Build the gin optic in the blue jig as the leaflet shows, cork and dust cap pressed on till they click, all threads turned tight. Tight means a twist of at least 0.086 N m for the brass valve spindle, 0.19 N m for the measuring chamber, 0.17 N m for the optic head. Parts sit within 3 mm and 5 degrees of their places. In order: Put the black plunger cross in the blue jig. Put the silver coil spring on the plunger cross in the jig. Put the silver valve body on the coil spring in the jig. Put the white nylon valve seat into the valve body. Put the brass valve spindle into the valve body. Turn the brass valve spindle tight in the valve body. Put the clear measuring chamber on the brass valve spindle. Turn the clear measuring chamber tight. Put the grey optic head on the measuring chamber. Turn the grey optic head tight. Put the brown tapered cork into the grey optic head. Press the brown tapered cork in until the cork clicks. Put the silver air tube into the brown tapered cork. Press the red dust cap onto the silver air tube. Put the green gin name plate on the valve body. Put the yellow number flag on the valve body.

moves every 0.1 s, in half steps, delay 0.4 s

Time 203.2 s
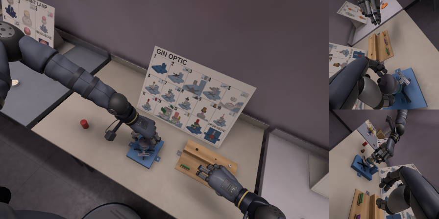C555 R554653285485587546425459553024t515527624i524566626m506566626r490540566l479539560e590575189 L498661320499600500401499516056t515489624i524417626m506418625r490460566l479461559e408571341

L502500501502426501500
L503500499502404501500e547550503
L503498499501392498500
L503498499501392498500e589540498
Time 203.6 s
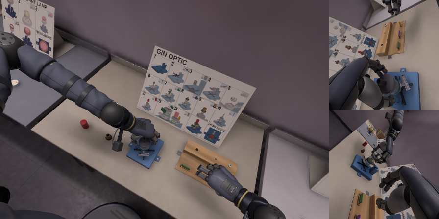C555 R554653285485587546425460553024t515527624i524566626m506566626r490540566l479539560e590575189 L497661320499600499402499479056t515489624i524417626m506418625r490460566l479461559e404581342

L501502498502392501500
L501502498501396503500e601538484
L501502498501410503500e587526482
L501500498501430503500e567500486
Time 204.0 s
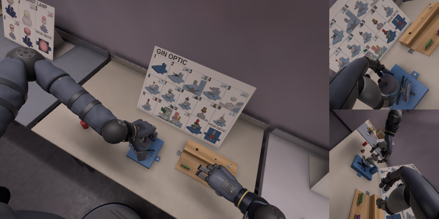C555 R554653285485587546425460553024t515527624i524566626m506566626r490540566l479539560e590575189 L498661320501600499442500418056t515489624i524417626m506418625r490460566l479461559e417592342

L499500497501462503500
L498500499499488502500
hold
hold
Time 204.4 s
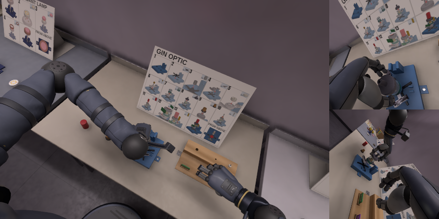C555 R554653285485587546426460553024t515527624i524566626m506566626r490540566l479539560e590575189 L498661320501600500505500400056t515489624i524417626m506418625r490460566l479461559e434597339

Lt500495500i500504500m500505500e504488500
hold
Lt500495500i500504500m501505500e506480501
Lt500496500i500506500m501505500
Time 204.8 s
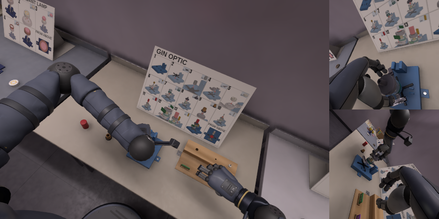C555 R554653285485587546425460553024t515527624i524566626m506566626r490540566l479539560e590575189 L498661320500600500510500401056t515489624i524417626m506418625r490460566l479461559e435596339

L500498500500502500500t500496500i500506500m500505500e504488500
L500500500500504500500t500501500i500506500m500500499e502488501
L500500500500508500500t500496499i499502499m500502499e497494501
L500500500500516500500t501490499i499504499m500504499r500499498l500499498e489490504
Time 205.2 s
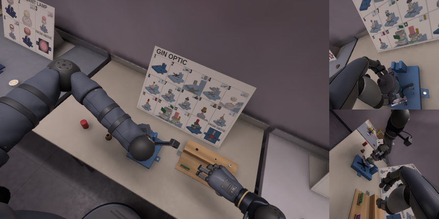C555 R554653285485587546426459553024t515527624i524566626m506566626r490540566l479539560e590575189 L498661320500600500510500400046t515484625i524422626m506423626r490460566l479461559e437593339

L498500499500540500500t501484498i499506499m500507499r500500497l501500497
L498500499500564500500l501500497
L497500501500582500500t500484497i500508498m500508498r500500497l501500497
L497500501498592499500t500485497r500500497
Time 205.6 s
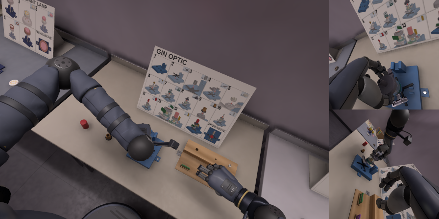C555 R554653285485587546426460553024t515527624i524566626m506566626r490540566l479539560e590575189 L498661320500600500503500400044t515484624i524425625m506424625r490460566l479461559e436591339

L499500502498596499500l500500498
L500500500500596500500i499508499r500500497l500500498
L498500499500596500500e428466499
L498500499498596499500r500499497l500499498e450450495
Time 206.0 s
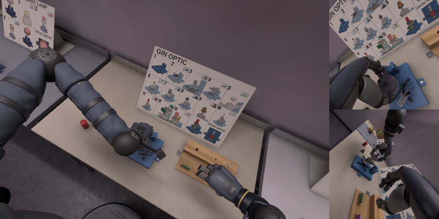C555 R554653285485587546426459553024t515527624i524566626m506566626r490540566l479539560e590575189 L498661320499600500449500414043t515483624i524425625m506425625r490460561l479461555e422586342

L498502499498588499500
L498502499496580498500e516418489
L498500499496564498500r500499499l500499499
L499500502498540499500
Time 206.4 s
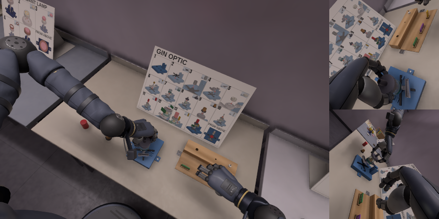C555 R554653285485587546426459553024t515527624i524566626m506566626r490540566l479539560e590575189 L498661320499600501405499468043t515483624i524425625m506425625r490460559l479460553e408579342

L500500500499522502500e555438481
L500500500499516502500r499499499l500499499e542454484
L502500501500516500500
L501500503503516499500
